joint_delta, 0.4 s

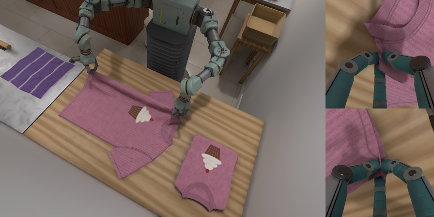R joints 101 40 -105 70 -112 93 -26, 634 -322 81, 15 -1 -99, -88 -46 -13, 3, tips 0 -9 146, 7 5 147, -10 6 146. L joints 97 34 -99 58 -115 97 -38, 664 310 81, 14 -1 -99, 83 -54 13, 4, tips 0 12 146, 5 -4 148, -10 -5 146. Torso joints 259. Base. Camera 1128 345 1003, -44 -13 -89, -41 91 7

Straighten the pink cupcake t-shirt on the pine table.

R526495518482481469507521t500523485i470482474m526484479 L524493523480490461508522t500476486i469519473m528516477 B500500500
